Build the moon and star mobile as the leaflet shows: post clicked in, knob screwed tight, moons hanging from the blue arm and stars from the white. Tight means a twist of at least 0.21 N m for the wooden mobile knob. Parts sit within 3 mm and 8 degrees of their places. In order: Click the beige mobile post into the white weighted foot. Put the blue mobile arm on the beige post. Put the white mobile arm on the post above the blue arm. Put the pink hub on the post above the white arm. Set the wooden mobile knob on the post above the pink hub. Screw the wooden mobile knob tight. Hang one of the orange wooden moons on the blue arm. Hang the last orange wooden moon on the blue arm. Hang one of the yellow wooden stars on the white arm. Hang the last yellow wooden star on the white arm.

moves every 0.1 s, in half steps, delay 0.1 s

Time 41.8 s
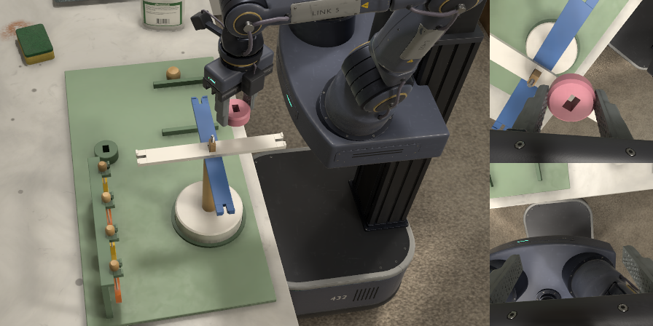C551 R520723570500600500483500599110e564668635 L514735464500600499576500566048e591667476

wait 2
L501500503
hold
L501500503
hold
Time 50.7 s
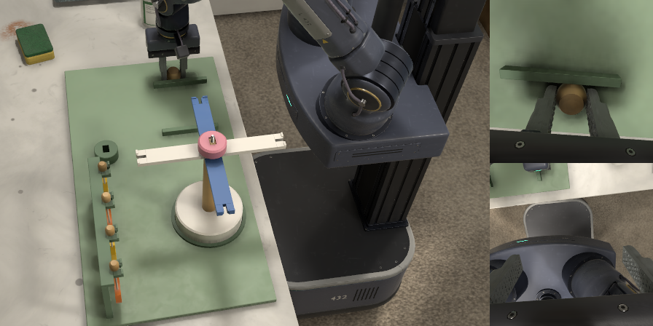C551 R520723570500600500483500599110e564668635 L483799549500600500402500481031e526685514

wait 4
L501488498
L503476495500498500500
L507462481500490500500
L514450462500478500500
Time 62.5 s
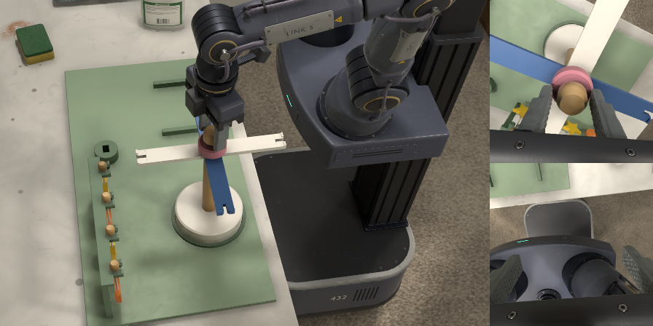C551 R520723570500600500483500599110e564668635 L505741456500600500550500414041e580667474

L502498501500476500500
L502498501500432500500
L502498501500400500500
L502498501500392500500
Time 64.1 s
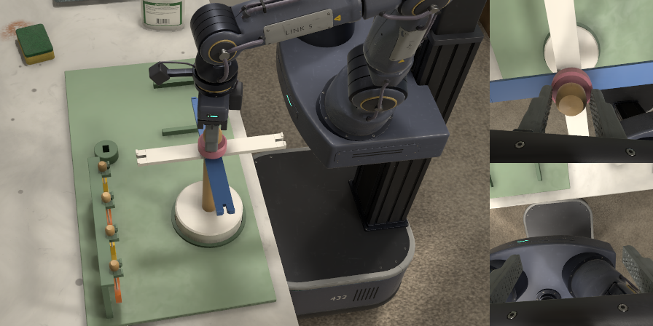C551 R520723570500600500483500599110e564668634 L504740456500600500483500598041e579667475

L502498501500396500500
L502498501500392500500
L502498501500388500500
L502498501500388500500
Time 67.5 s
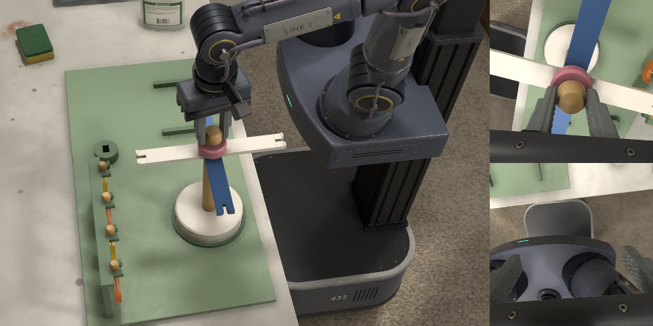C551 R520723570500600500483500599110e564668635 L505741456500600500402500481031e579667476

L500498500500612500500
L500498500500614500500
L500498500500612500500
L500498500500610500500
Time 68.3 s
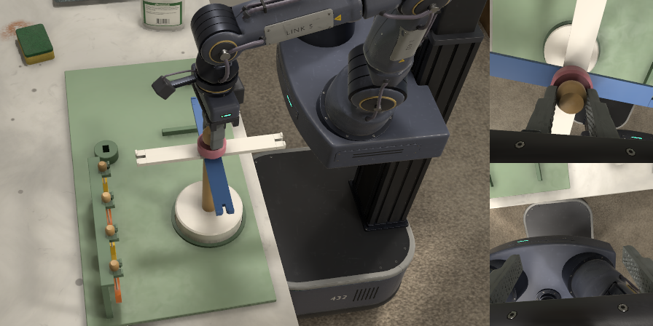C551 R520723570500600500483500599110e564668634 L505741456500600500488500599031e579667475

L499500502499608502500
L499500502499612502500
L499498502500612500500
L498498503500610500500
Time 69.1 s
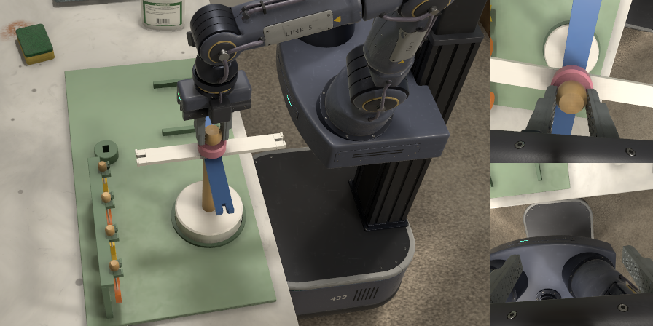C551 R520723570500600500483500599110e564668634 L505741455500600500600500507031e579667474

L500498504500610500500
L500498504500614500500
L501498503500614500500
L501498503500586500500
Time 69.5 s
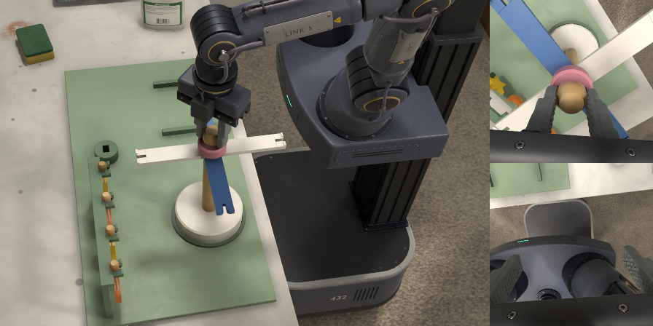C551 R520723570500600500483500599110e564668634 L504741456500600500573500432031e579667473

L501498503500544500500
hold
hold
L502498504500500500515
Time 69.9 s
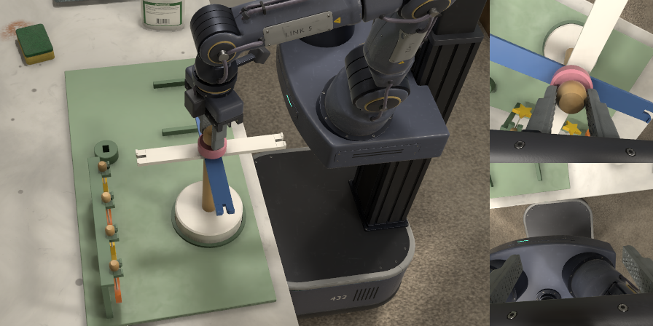C551 R520723570500600500483500599110e564668635 L504741456500600500550500413031e579667473

L502498504500500500510
hold
hold
hold
hold
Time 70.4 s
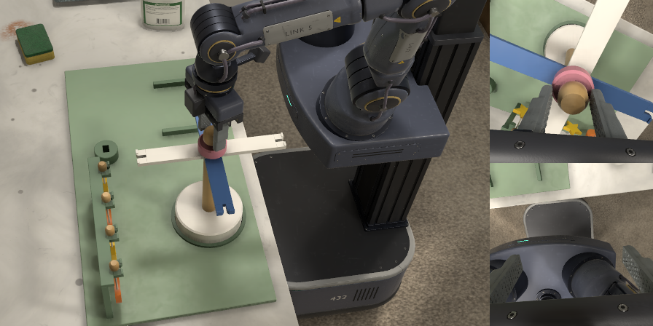C551 R520723570500600500483500599110e564668635 L504741456500600500550500413041e579667473

L503498499500492500500
L502498501500454500500
L502498501500414500500
L502500501500394500500
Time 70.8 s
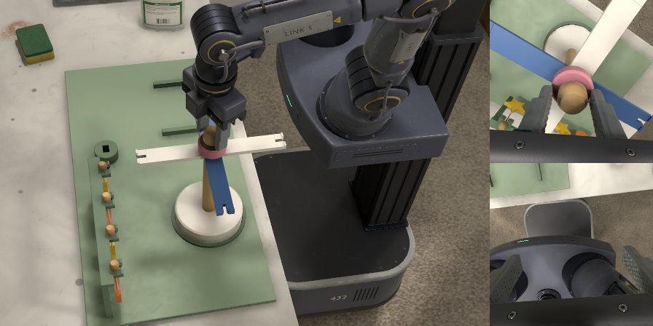C551 R520723570500600500483500599110e564668635 L504741456500600500575500434041e579667473

L503500499500388500500
L503500499500388500500
L502498501499390502500
L502498501499390502500
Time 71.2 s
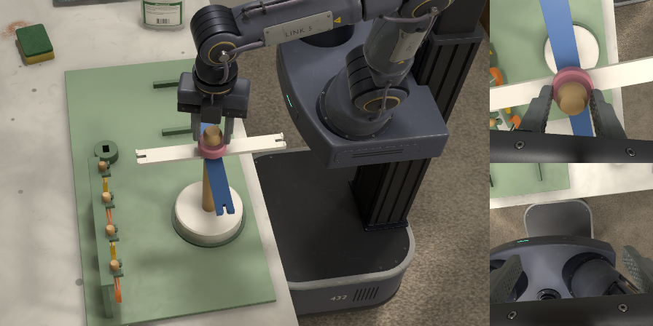C551 R520723570500600500483500599110e564668634 L504741456500600500599500510041e579667474

L502498501500390500500
L502498501500390500500
L502498501500388500500
L502498501500386500500
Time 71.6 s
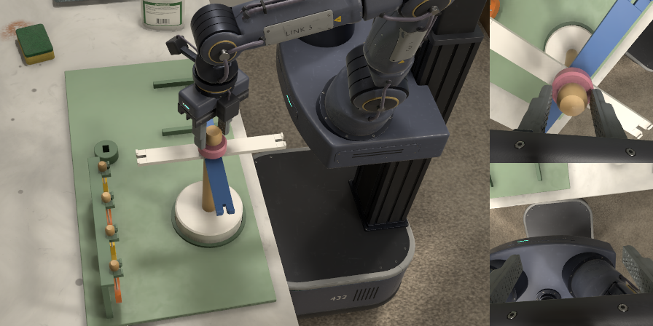C551 R520723570500600500483500599110e564668634 L504741456500600500560501580041e579667474

L502500501500388500500
L502500501500388500500
L502498501500390500500
L502498501500394500500
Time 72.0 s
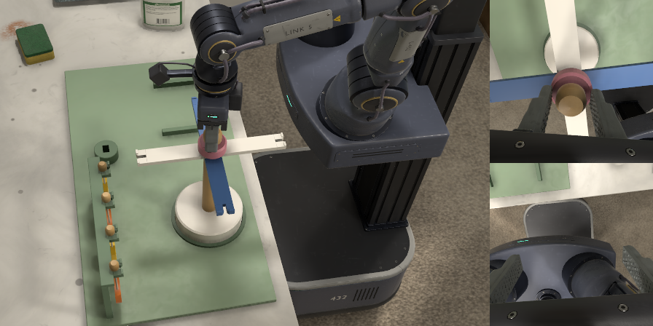C551 R520723570500600500483500599110e564668634 L504741456500600500482500598041e579667474

L502500501500398500500e498498508
L503500502500396500500
L503498502500392500500
L503498499500390500500
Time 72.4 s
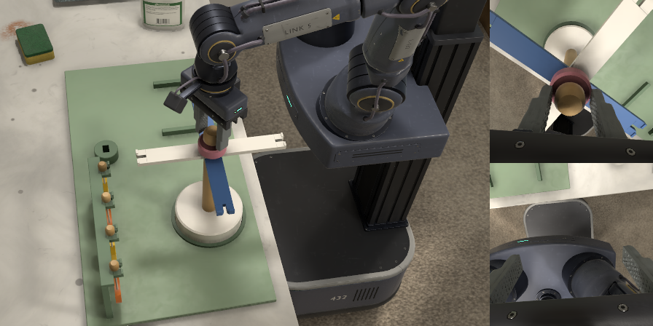C551 R520723570500600500483500599110e564668634 L505741456500600500418501558041e579667475

L502498501499388502500
L502498501499390502500
L502498501502388501500
L502500501502390501500
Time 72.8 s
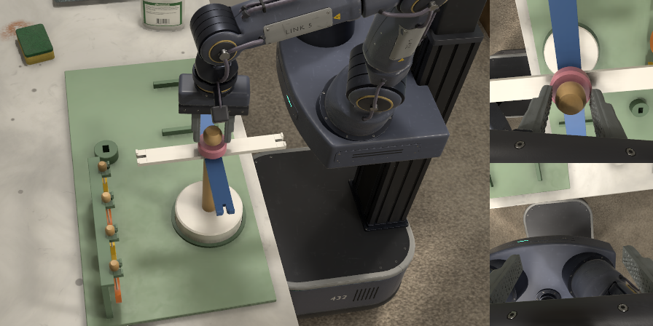C551 R520723570500600500483500599110e564668634 L505741456500600500402500478041e579667476

L502500501500390500500
L502498501500390500500
L502498501500388500500
L502498501500390500500
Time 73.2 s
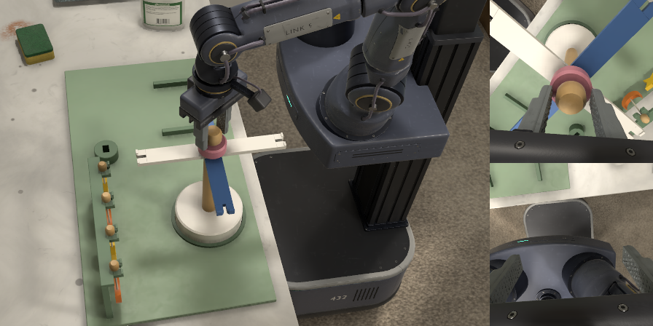C551 R520723570500600500483500599110e564668634 L505741456500600501449500414041e579667476

L502498501498396499500
L502498501498434499500
L502500501499476502500
hold
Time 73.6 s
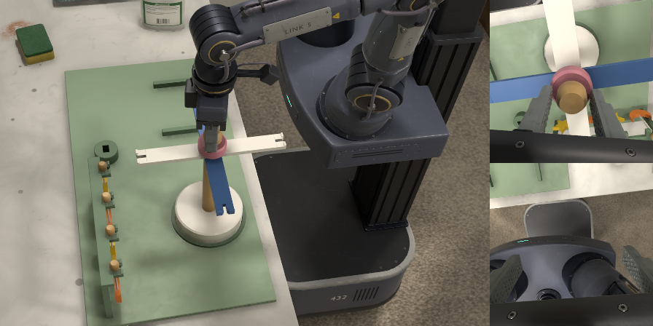C551 R520723570500600500483500599110e564668634 L504741456500600500497500400041e578667476

L503498499500500500500
L502498501
hold
L502498501500500500460
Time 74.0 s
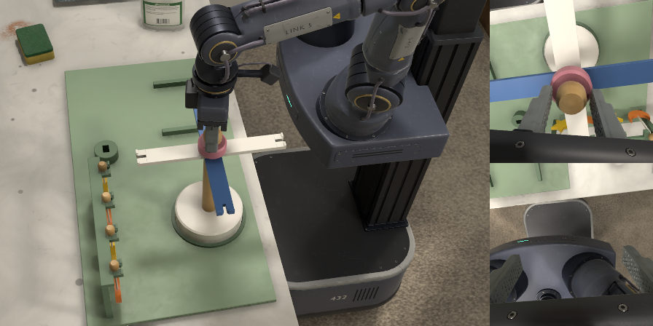C551 R520723570500600500483500599110e564668634 L504741456500600500497500400041e578667476

hold
hold
hold
hold
hold
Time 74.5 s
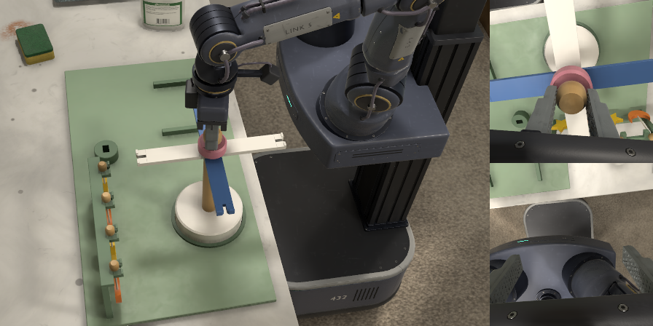C551 R520723570500600500483500599110e564668634 L504741456500600500497500400031e578667476

L503500502500508500500
L503500502500546500500
L502500501500586500500
L502500501500606500500
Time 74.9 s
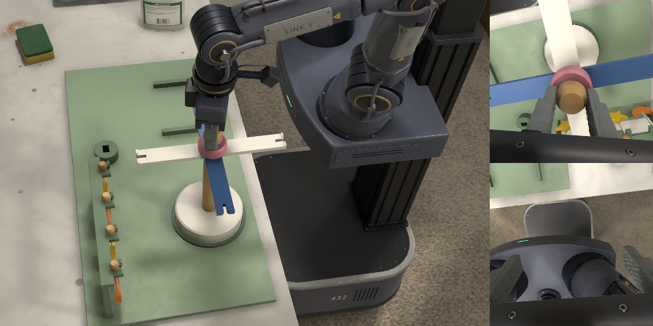C551 R520723570500600500483500599110e564668634 L505741456500600500474500403031e579667476

L502500501500610500500
L503500499500614500500
L503500499500610500500
L502500501500610500500
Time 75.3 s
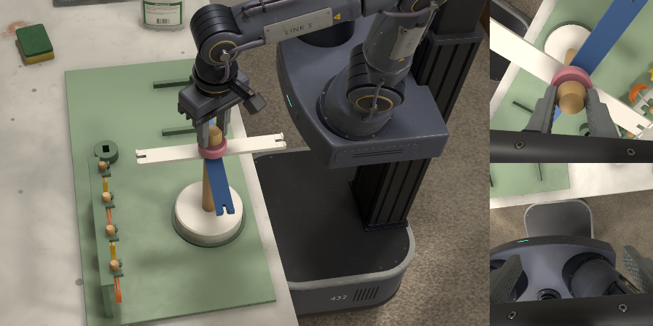C551 R520723570500600500483500599110e564668635 L505741456500600500412500452031e579667476

L502500501500612500500
L500500500500612500500
L500500500500612500500
L500500500500612500500
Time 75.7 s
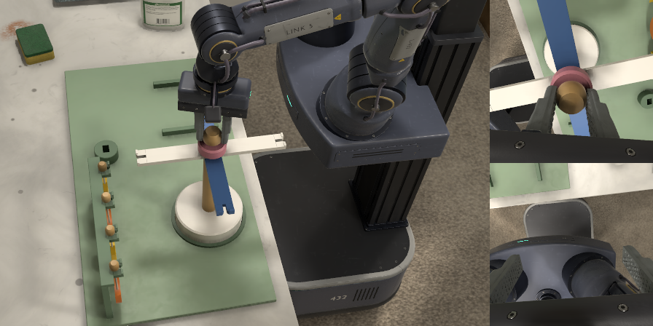C551 R520723570500600500483500599110e564668634 L505741456500600500405500533031e579667475

L500500500500610500500
L500500500500610500500
L500500500500610500500
L500500500500608500500
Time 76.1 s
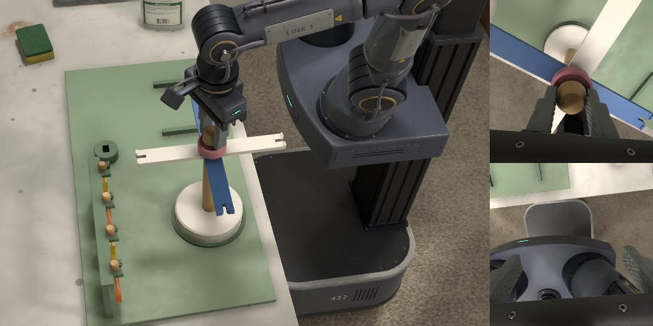C551 R520723570500600500483500599110e564668634 L505741456500600500460500592031e579667475

L499500502500602500500
L499500502500606500500
L499500502500610500500
L499500502500610500500
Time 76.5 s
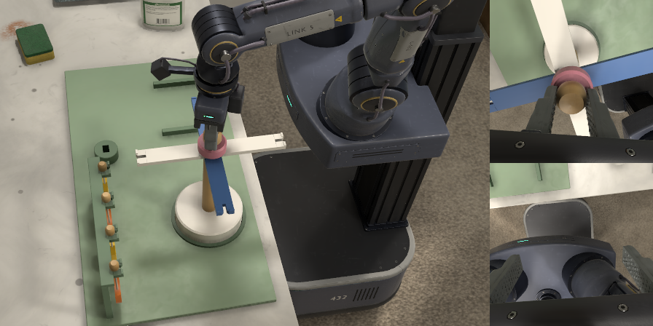C551 R520723570500600500483500599110e564668634 L505741456500600500536500593031e579667474

L499500502500610500500
L499500502500610500500
L501500503500614500500
L501500503500610500500
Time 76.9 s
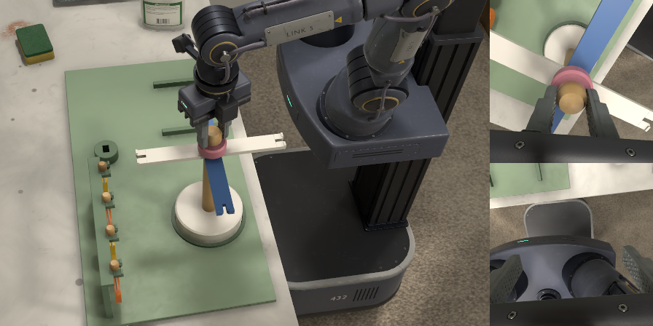C551 R520723570500600500483500599110e564668634 L505741455500600500592500538031e579667474

L501500503500614500500
L501500503500612500500
L501500503500610500500
L501500503500610500500
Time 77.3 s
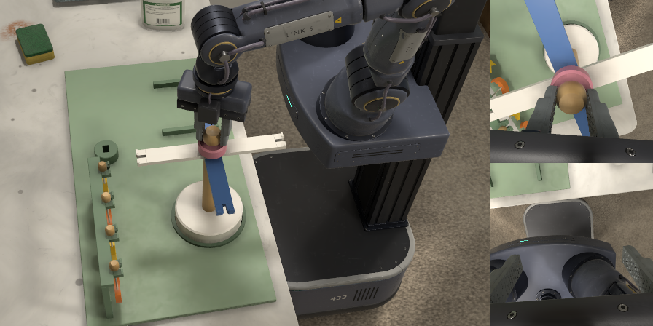C551 R520723570500600500483500599110e564668634 L505741456500600500590500457031e579667473

L501500503500602500500
L502500504500564500500
L503500502500526500500
hold
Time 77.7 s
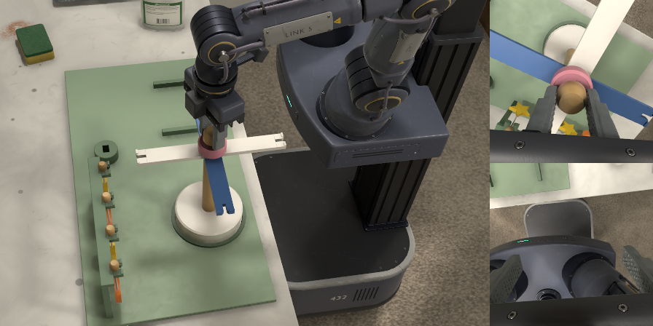C551 R520723570500600500483500599110e564668634 L505741456500600500551500414031e579668473

L502500501500500500500
hold
hold
L503500502500500500515
L503500502500500500510
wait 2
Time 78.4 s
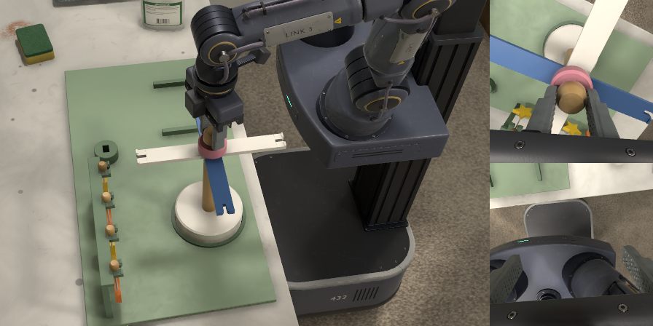C551 R520723570500600500483500599110e564668634 L505741456500600500550500413031e580668473

L502498501
hold
L502498501500492500500
L502498501500454500500
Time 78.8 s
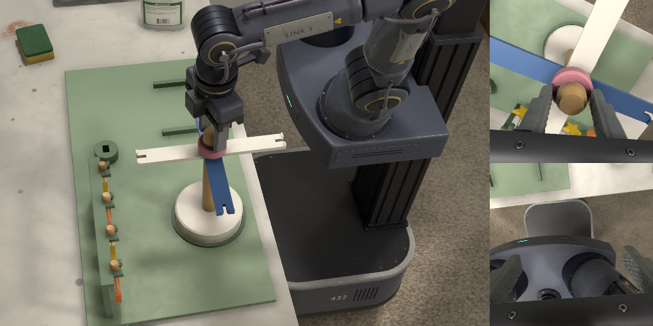C551 R520723570500600500483500599110e564668635 L505741456500600500550500414041e579668473

L502498501500414500500
L502498501499394502500
L502498501499390502500
L502498501500388500500
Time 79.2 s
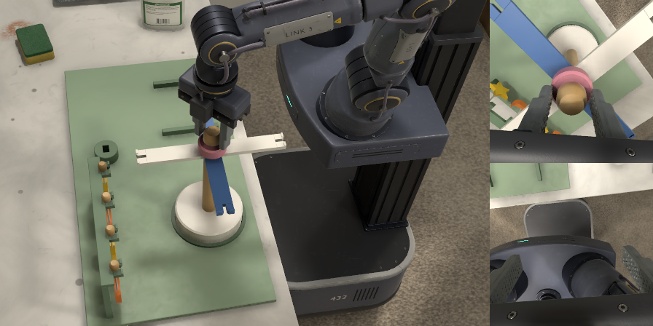C551 R520723570500600500483500599110e564668634 L505741456500600500591500459041e580667474

L502500501500388500500
L502500501500386500500
L502498501500386500500
L502498501500388500500
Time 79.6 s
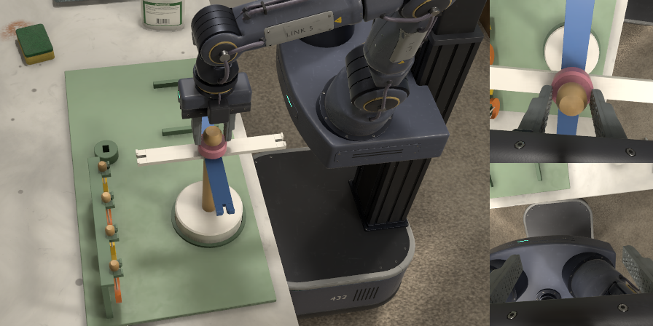C551 R520723570500600500483500599110e564668634 L505741456500600500592500540041e580667474

L502498501500388500500
L502498501500390500500
L502498501500390500500e498496508
L502500501500390500500
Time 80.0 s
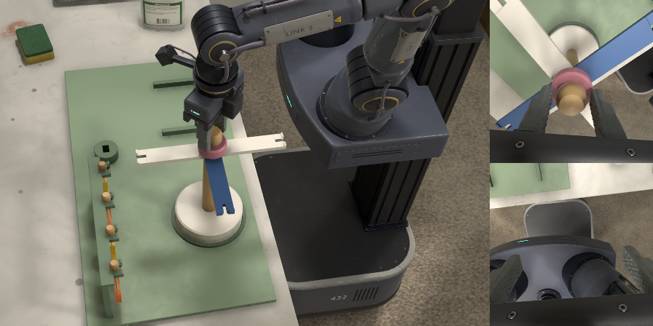C551 R520723570500600500483500599110e564668634 L505741456500600500533500594041e579667475

L501500503500388500500
L502500501500394500500
L502498501500398500500
L502498501500396500500
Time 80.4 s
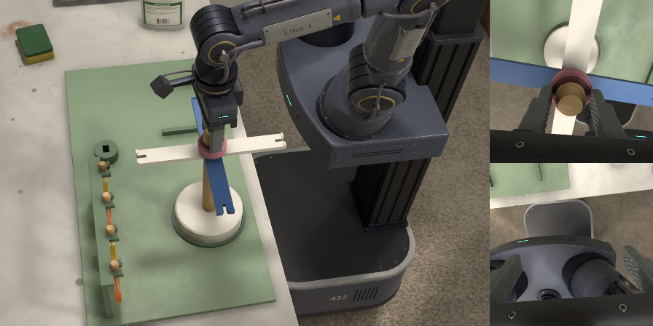C551 R520723570500600500483500599110e564668634 L505741456500600500455500589041e579667475

L502498501500392500500
L502498501499390502500
L503498502499388502500
L503498502500386500500
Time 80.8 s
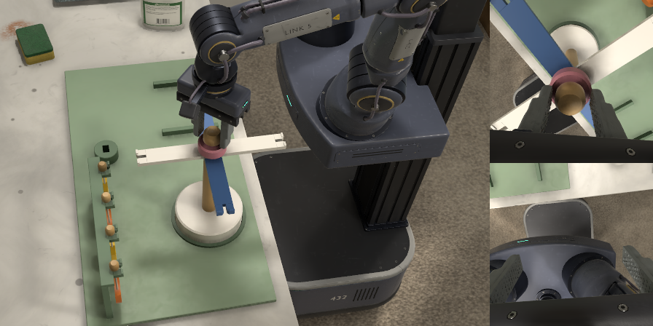C551 R520723570500600500483500599110e564668634 L505741456500600500404500529041e579667475

L502498501500390500500
L502500501500388500500
L502500501499388502500
L502498501499388502500
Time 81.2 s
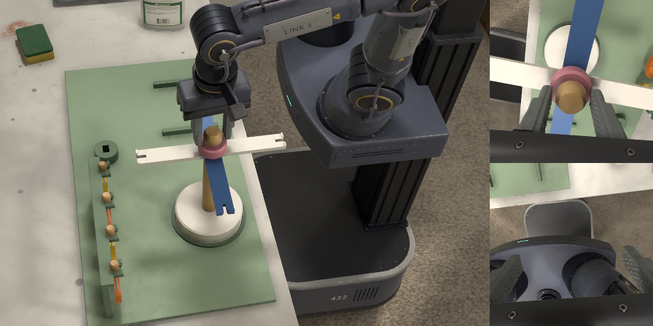C551 R520723570500600500483500599110e564668634 L505741456500600500413500450041e579667476

L502498501500390500500
L502498501502390501500
L502498501500396500500
L502498501500434500500
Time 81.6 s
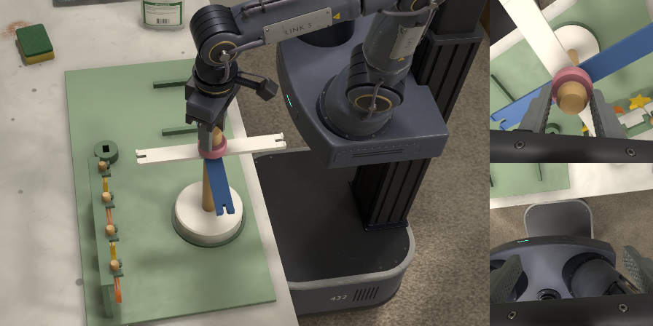C551 R520723570500600500483500599110e564668634 L505741456500600500477500403041e578666476

L502500501499478502500
L503500499499496502500
hold
L502498501500500500460
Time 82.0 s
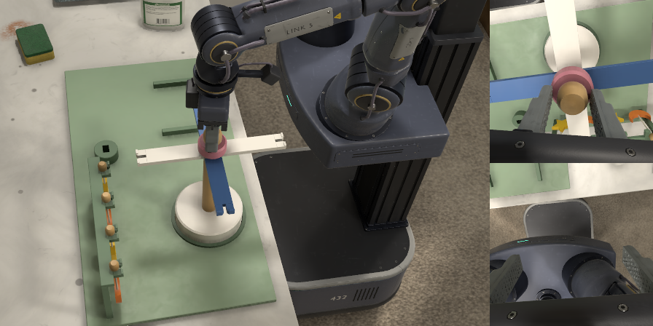C551 R520723570500600500483500599110e564668634 L505741456500600500497500400041e579666476

hold
hold
hold
hold
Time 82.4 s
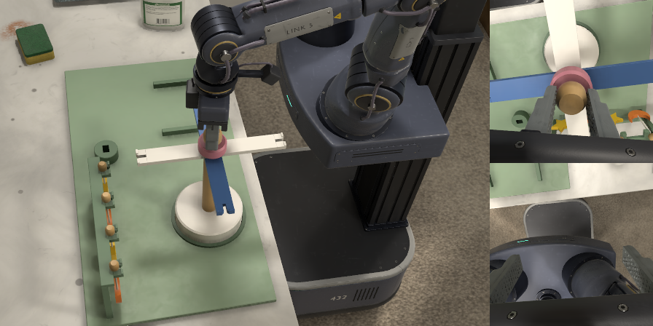C551 R520723570500600500483500599110e564668634 L505741456500600500497500400031e579666476

hold
L502498501500508500500
L502498501500546500500
L502498501500586500500
L502498501500606500500
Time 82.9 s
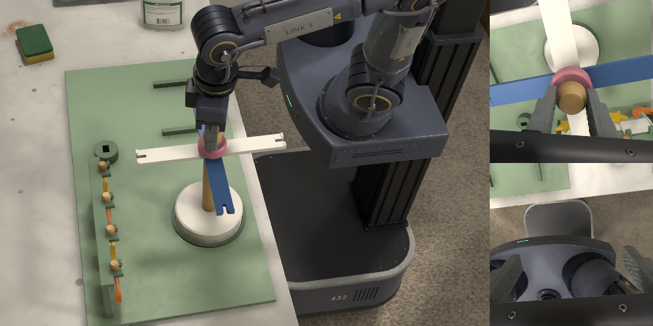C551 R520723570500600500483500599110e564668634 L505741456500600500475500403031e579666476

L502498501500612500500
L502498501500612500500
L502498501500612500500
L502498501500612500500
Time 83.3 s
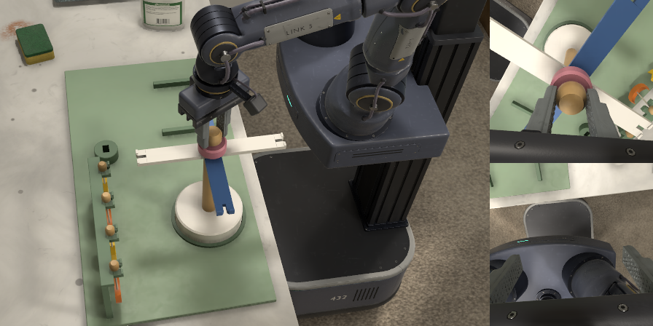C551 R520723570500600500483500599110e564668635 L505741456500600500412500452031e579667475

L502498501500614500500
L502498501500614500500
L502498501500610500500
L502498501500610500500
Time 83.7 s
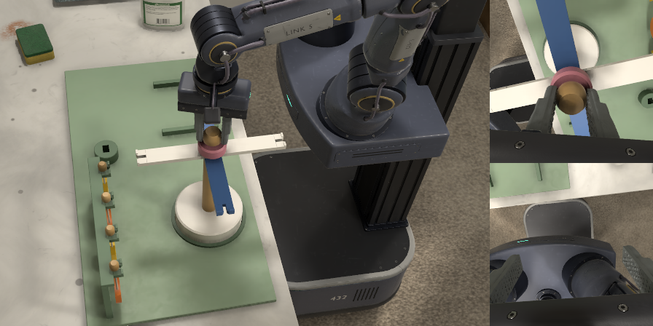C551 R520723570500600500483500599110e564668635 L505741456500600500405500532031e579667475

L502498501500612500500
L501498503500612500500
L501498503500610500500
L501498503500608500500
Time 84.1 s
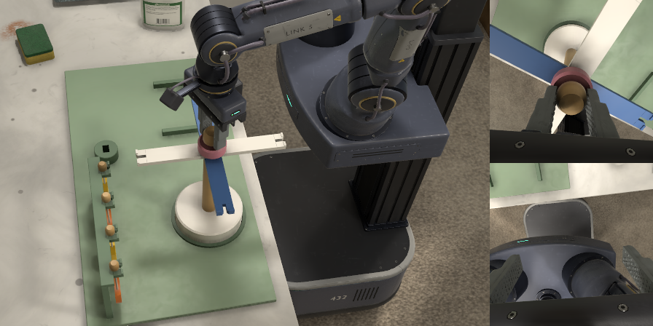C551 R520723570500600500483500599110e564668634 L505741456500600500459500591031e579667475

L501498503500604500500
L501498503500602500500
L501498503500608500500
L501498503500612500500
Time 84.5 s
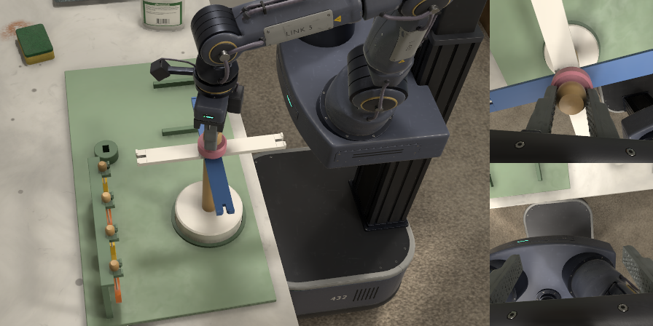C551 R520723570500600500483500599110e564668634 L505741456500600500535500594031e579667474

L501498503500610500500
L501498503500612500500
L501498503500612500500
L501498503500614500500
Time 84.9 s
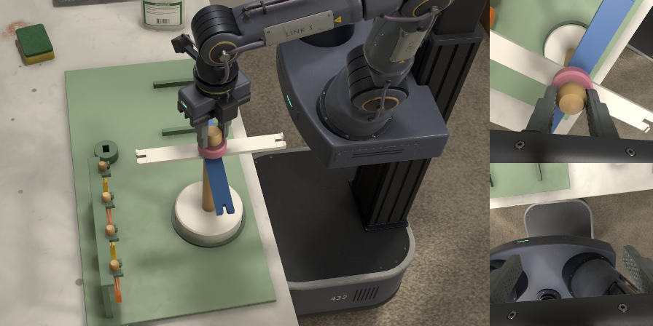C551 R520723570500600500483500599110e564668634 L505741456500600500593500537031e579667474

L501498503500610500500
L501498503500612500500
L501498503500612500500
L501498503500612500500
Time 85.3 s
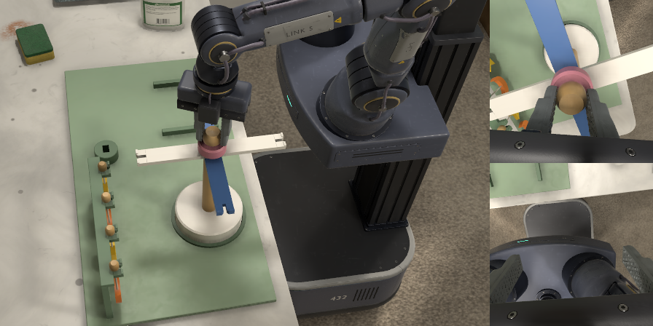C551 R520723570500600500483500599110e564668635 L505741456500600500590500457031e580667473

L502498504500602500500
L502498504500566500500
L501498503500526500500
hold
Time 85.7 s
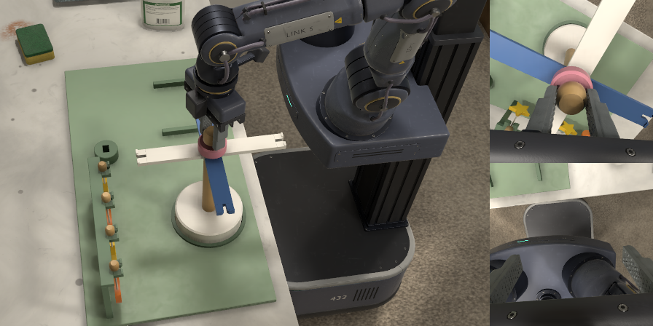C551 R520723570500600500483500599110e564668635 L505741456500600500551500414031e580667473

hold
L503498502500498500515
L503498502500498500510
hold
L501498503500500500500
hold
